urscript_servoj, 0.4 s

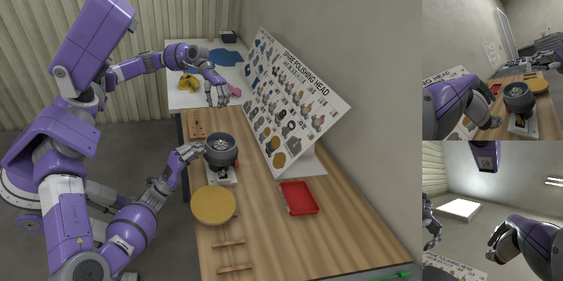R joints 71 73 -82 136 -97 -70 136, 442 -148 194, 91 42 7, -6 -3 100, 10, tips 15 35 125, 21 59 125, 4 59 125, -12 60 121. L joints 110 55 -63 100 112 -55 -12, 540 102 199, 0 -42 -91, -56 75 -34, 35, tips 15 -22 124, 21 -72 125, 4 -73 125, -12 -74 122. Torso joints 365. Base. Camera 369 -699 703, 15 75 -65, 98 -17 3
servoj([1.2343, 1.2736, -1.4395, 2.3667, -1.6958, -1.2253, 2.3721]) # right
rq_move(229) # right
set_thumb([0.015, 0.035, 0.125]) # right
set_index([0.021, 0.059, 0.125]) # right
set_middle([0.004, 0.059, 0.125]) # right
set_ring([-0.012, 0.060, 0.121]) # right
servoj([1.9257, 0.9642, -1.0992, 1.7467, 1.9597, -0.9637, -0.2092]) # left
rq_move(161) # left
set_thumb([0.015, -0.022, 0.124]) # left
set_index([0.021, -0.072, 0.125]) # left
set_middle([0.004, -0.073, 0.125]) # left
set_ring([-0.012, -0.074, 0.122]) # left
set_torso([0.365])
set_base([0.000, 0.000, 0.0000])

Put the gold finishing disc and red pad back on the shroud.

servoj([1.1553, 1.3377, -1.4765, 2.3824, -1.7578, -1.3162, 2.3714]) # right
rq_move(187) # right
set_thumb([0.015, 0.027, 0.125]) # right
set_index([0.021, 0.067, 0.125]) # right
set_middle([0.004, 0.067, 0.125]) # right
set_ring([-0.012, 0.068, 0.121]) # right
servoj([1.9266, 0.9638, -1.1001, 1.7472, 1.9583, -0.9644, -0.2071]) # left
rq_move(156) # left
set_thumb([0.015, -0.021, 0.124]) # left
set_index([0.021, -0.073, 0.125]) # left
set_base([0.000, 0.000, 0.0001])
